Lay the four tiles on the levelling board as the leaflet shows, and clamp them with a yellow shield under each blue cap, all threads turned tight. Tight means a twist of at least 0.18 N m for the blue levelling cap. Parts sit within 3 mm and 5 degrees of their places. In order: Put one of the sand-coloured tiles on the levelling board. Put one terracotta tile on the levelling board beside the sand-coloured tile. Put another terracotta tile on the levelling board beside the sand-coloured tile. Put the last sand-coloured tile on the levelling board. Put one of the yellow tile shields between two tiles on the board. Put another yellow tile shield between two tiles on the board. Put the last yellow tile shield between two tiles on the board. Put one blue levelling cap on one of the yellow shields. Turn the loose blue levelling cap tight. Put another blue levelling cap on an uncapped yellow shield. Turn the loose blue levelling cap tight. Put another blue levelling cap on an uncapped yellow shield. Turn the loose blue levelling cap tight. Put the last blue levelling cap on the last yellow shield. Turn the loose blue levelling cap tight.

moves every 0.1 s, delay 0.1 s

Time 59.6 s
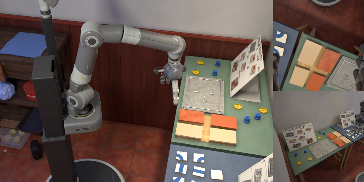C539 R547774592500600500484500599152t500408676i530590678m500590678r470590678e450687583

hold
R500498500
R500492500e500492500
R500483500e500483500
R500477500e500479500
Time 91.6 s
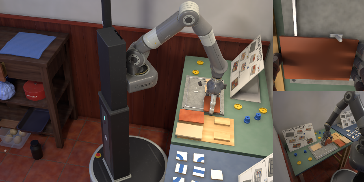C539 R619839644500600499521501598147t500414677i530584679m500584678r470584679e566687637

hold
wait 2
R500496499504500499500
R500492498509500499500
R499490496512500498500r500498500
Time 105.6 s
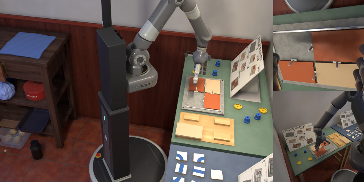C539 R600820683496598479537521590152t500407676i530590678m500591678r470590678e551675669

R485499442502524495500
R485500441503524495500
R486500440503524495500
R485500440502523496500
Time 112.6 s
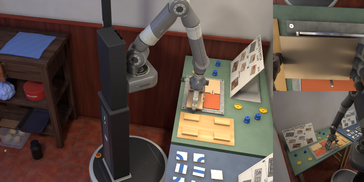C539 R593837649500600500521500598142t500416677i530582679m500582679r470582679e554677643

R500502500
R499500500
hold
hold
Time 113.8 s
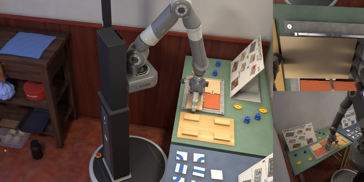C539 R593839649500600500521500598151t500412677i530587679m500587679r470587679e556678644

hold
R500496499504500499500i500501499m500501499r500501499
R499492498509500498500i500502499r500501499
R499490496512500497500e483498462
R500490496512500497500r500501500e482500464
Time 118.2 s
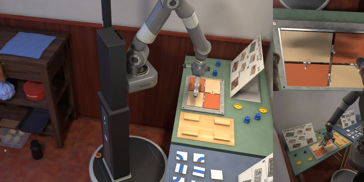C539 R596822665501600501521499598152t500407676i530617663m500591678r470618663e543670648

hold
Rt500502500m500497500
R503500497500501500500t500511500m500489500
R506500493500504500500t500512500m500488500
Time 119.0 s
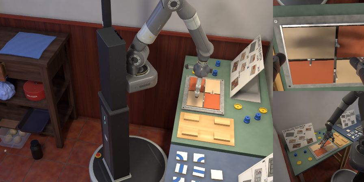C539 R600822661501600501530499596131t500421677i530624657m500575678r470619662e545672647

R516500483500510499500t500507500m500489500
R516500483500511500500t500507499m500489500
R517501483500511499500t500508499m500489500
R517501483500511499500t500508499m500489500
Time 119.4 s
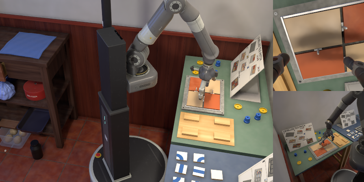C539 R607822654501600501545499589109t500429677i530624657m500561678r470619662e548673644

R516501483500511499500t500508500m500488500
R517500483500510499500t500509500m500488495
R517500483500510499500t500510500m500488489
R516501483500511499500t500510500m500489484
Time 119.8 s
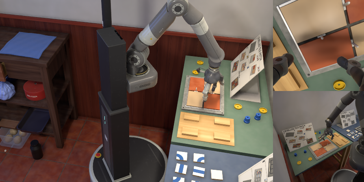C539 R615823646503600501559498581086t500437676i530624657m500547677r470619662e552676642

R516501483500511499500t500510500m500496493
R516501483501511499500t500509499m500497494
R517501483501511499500t500511491m500499497
R517500483500511499500t500512487
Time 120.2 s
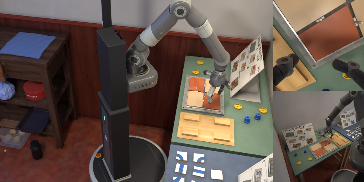C539 R622823639504600501572497569065t500448676i530624657m500537665r470619662e556679639

R517500484500510499500t500511487m500499500
R517501485501510499500t500510498i500497503m500491497r500503497
R519501487501511499500t500499500i500501500m500500499r500505495
R521501490500512499500t500500497m500501500
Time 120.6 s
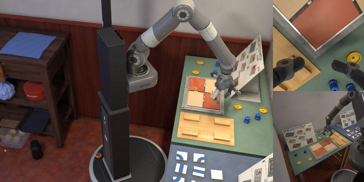C539 R630823631505600501582495557048t500463663i530624657m500534662r470619662e560682637

R522501496500511499500t500498495m500505501r500505496
R523500500501511499500t500499497
R522500504501510499500t500499499r500505496
R522501509500509499500r500504496
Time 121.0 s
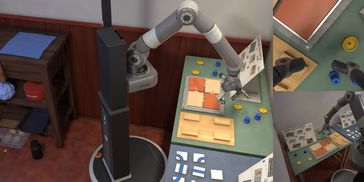C539 R640824629506600501591494541049t500463660i530624658m500535661r470621660e565686637

R521501513500508499500t500500499
R520500514500507499500
R519501513500506499500r500501499
R519501514501506499500
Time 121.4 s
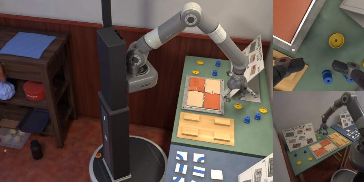C539 R649824634507600501596493528050t500462659i530624658m500535661r470624657e570690641

R518504514501506500500
R518506513500506499500
R515511511500506499500
R512516509501504499500
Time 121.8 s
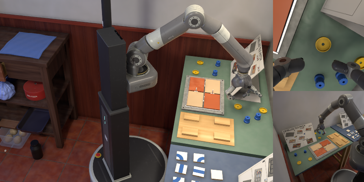C539 R657826640507600501598493519050t500462659i530624658m500535661r470625657e575695645

R507519505501502500500
R502518501
R500515500500500499500
R499512500
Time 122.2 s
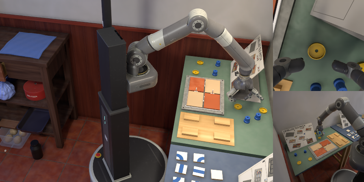C539 R661833642507600502599493515050t500462659i530624658m500535661r470625657e580701646

R499506500
R500502499
hold
R500500500
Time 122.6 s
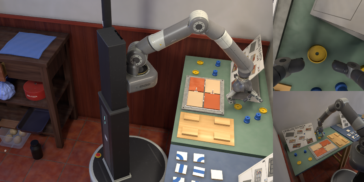C539 R661837642508600502599492515050t500462659i530624658m500535661r470625657e581703646

hold
R500504501
R500509501499500500500
R500515501
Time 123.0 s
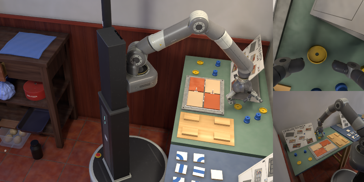C539 R661838642508600502599492515050t500462659i530624658m500535661r470625657e581703646

R500518501
R500516500
R500511500
R500505500500501499500
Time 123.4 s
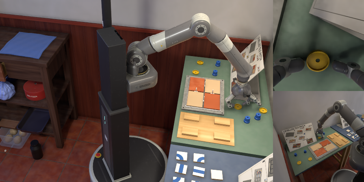C539 R661845643508600501599492515050t500462659i530624658m500535661r470625657e584707647

hold
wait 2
Rt500503499m500497499
Rt500505499m500495499
Rt500505499
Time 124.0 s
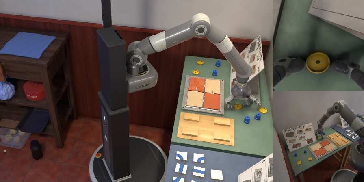C539 R661846643508600501599492514049t500462659i530624658m500535661r470625657e585708647

Rm500495499
Rm500495500
Rt500503500m500499500
Rt500504499i500499501m500497499r500497503
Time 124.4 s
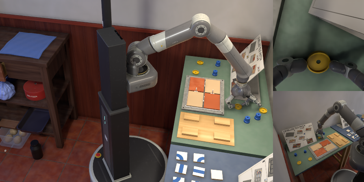C539 R661846643508600501599492514039t500467658i530624658m500529660r470625657e585708647

Rt500505499i500495504m500496498r500493506
Ri500493506r500493506
R500495500i500493506m500495498r500492506
R500486500i500492506m500494497r500492506
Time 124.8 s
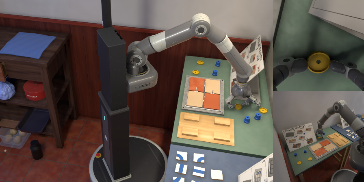C539 R661846643508600501599492514038t500468658i530620661m500530660r470620661e585708647

R499474500t500504498i500493505r500492506
R497465500500499500500i500494504r500492505
R481466497500497500500i500493504r500492505
R462472493500495501500i500493505m500493498r500492505
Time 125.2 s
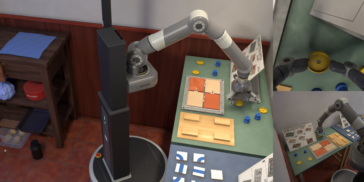C539 R660835643509600501599491515038t500469658i530611668m500530660r470610668e580701647

R449482491500494501500i500492505r500492505
R442493492500492501500r500492504
R446500508500491501500i500500499
R455501527500490501500i500500499m500493497r500496502
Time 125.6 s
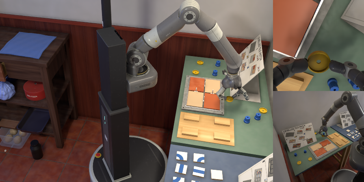C539 R639827639509600501597491524038t500469658i530602673m500530660r470601674e566686644

R471501545500490501500i500498501r500496502
R486500554500492501500i500494503
R495502551500493501500
R497503543500494501500
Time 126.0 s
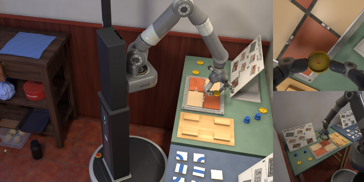C539 R626827657508600503592491538038t500469658i530601674m500530660r470595676e560680651

R498507528i500497501
R499511515501498500500
R499509505501499500500
hold
